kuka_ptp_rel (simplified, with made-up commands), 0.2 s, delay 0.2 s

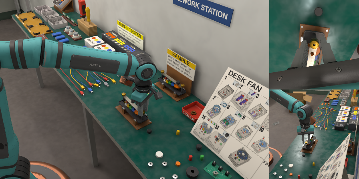R joints 35 1 106 0 72 -131, 552 -344 884, 0 0 -100, -99 -11 0, 27. Camera -124 -869 1639, 61 52 -60, 64 -76 0

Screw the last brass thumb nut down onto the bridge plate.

PTP_REL {A1 -0.02, A2 0.04, A3 0.03, A4 -0.06, A5 0.04, A6 -2.53}
